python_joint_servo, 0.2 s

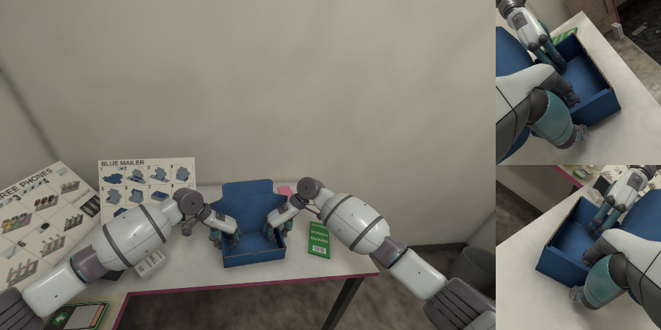R joints 63 34 -45 85 85 -81 -65, 694 -127 22, -1 1 -100, -13 99 1, 8, tips 22 43 153, 30 72 153, 6 71 154. L joints 63 39 -54 98 77 -68 -38, 657 81 28, -1 3 -100, -16 99 3, 23, tips 21 -38 152, 30 -81 153, 6 -81 154. Torso joints 502. Base. Head -1 31. Camera 189 -1 675, 86 -1 -52, -1 -100 0
right.servo_j([1.094, 0.593, -0.793, 1.487, 1.482, -1.420, -1.126])
right.gripper.move(0.008)
right.move_thumb(0.022, 0.043, 0.153)
right.move_index(0.030, 0.072, 0.153)
right.move_middle(0.006, 0.071, 0.154)
left.servo_j([1.101, 0.674, -0.936, 1.713, 1.343, -1.192, -0.658])
left.gripper.move(0.023)
left.move_thumb(0.021, -0.038, 0.152)
left.move_index(0.030, -0.081, 0.153)
left.move_middle(0.006, -0.081, 0.154)
torso.move(0.502)
base.move(0.000, 0.000, 0.000)
head.move(-0.012, 0.544)

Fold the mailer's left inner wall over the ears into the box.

right.servo_j([1.095, 0.592, -0.795, 1.483, 1.479, -1.420, -1.127])
right.gripper.move(0.009)
right.move_thumb(0.021, 0.043, 0.153)
right.move_index(0.030, 0.074, 0.154)
right.move_middle(0.006, 0.072, 0.154)
left.servo_j([1.083, 0.683, -0.923, 1.708, 1.366, -1.171, -0.687])
left.gripper.move(0.008)
left.move_thumb(0.022, -0.050, 0.149)
left.move_index(0.030, -0.074, 0.152)
left.move_middle(0.007, -0.074, 0.152)
